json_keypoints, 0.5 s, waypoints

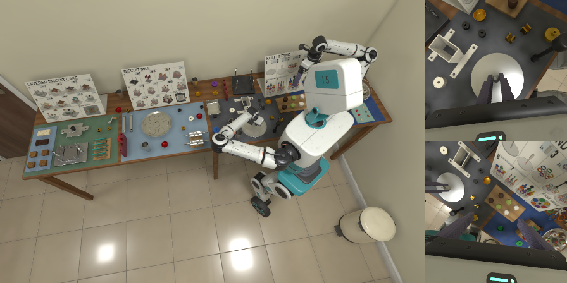R 330 -290 1106, 0 0 -100, 0 -100 0, 128. L 384 16 852, 8 -37 -93, -98 -21 0, 20. Base. Camera -60 744 2175, 35 -28 -89, -65 -76 -2
{"right": {"points": [330.2, -290.3, 1226.1, 330.2, -216.1, 1106.2, 330.4, -364.1, 1106.0]}, "left": {"points": [374.5, 60.0, 962.9, 364.4, 11.6, 851.7, 403.2, 19.9, 851.7]}, "base": [0.0, 0.0, 0.000]}

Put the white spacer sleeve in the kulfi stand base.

{"right": {"points": [330.2, -290.2, 1226.4, 330.2, -216.0, 1106.5, 330.4, -364.0, 1106.3]}, "left": {"points": [374.3, 59.8, 951.5, 373.9, 13.5, 840.3, 393.8, 17.7, 840.3]}}
